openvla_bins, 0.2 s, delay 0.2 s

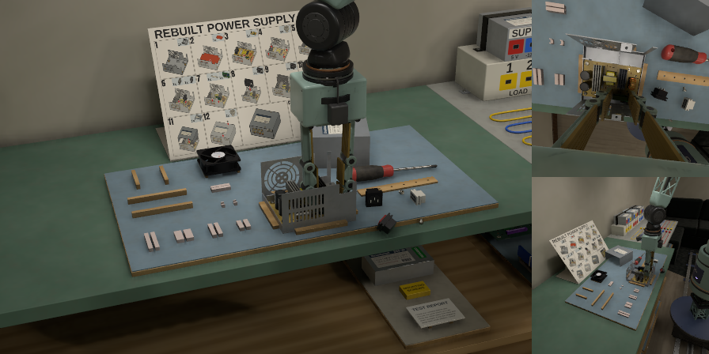R 117 33 1570, 3 89 46, 96 -16 23, 43. Base. Camera 816, -3 -89 -46

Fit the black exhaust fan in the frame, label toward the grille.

127 119 125 128 128 128 62 128 128 128
